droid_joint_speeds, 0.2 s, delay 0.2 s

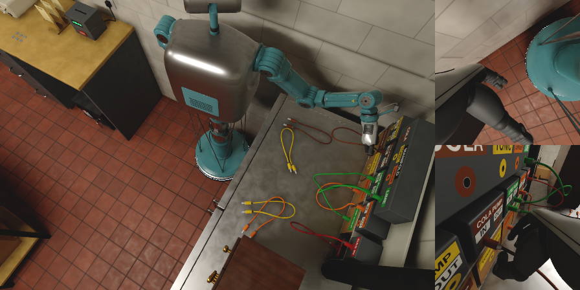R joints 16 36 89 100 -52 -94 79, -70 -769 1225, -4 -56 -83, -100 8 -1, 15, tips 18 26 107, 17 68 108, 6 44 73. L joints 6 6 -33 23 18 -38 25, 93 230 657, -75 -4 -66, -65 -16 75, 96, tips 15 12 123, 21 -106 124, 4 -106 125. Torso joints 526. Base. Camera -701 -373 2282, 33 20 -92, 41 -91 -5

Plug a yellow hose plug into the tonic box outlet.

[0.01, 0.01, -0.02, 0.02, -0.01, -0.02, -0.02, 0.84, 0.000, 0.000, 0.000, 0.000, 0.000, 0.000, 0.000, 0.000, 0.000, 0.00, 0.00, 0.00, -0.01, 0.00, 0.00, 0.00, 0.00, 0.000, 0.000, 0.000, 0.000, 0.000, 0.000, 0.000, 0.000, 0.000, 0.000, 0.000, 0.002, 0.00]
